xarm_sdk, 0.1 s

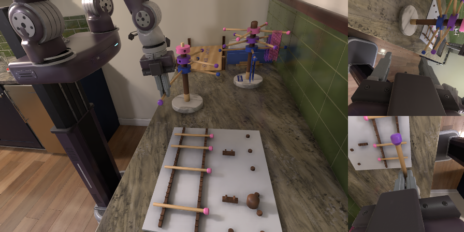R 399 -190 215, 7 1 -100, -100 -3 -7, 8. L 258 266 203, 37 -67 -64, 12 -65 75, 66. Base. Camera 537 -739 508, -18 80 -57, 98 14 -11
right.set_servo_cartesian([398.8, -190.3, 215.5, -175.8, 0.5, -88.4])
right.set_gripper_position(70)
left.set_servo_cartesian([257.6, 265.7, 203.2, 130.8, -9.5, 21.2])
left.set_gripper_position(597)
base.move(0.0, 0.0, 0.0)

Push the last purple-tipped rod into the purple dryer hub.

right.set_servo_cartesian([390.9, -131.4, 230.7, -175.7, 5.1, -100.0])
right.set_gripper_position(0)
left.set_servo_cartesian([257.4, 265.8, 203.3, 130.8, -9.6, 21.2])
base.move(0.1, 0.0, 0.0)
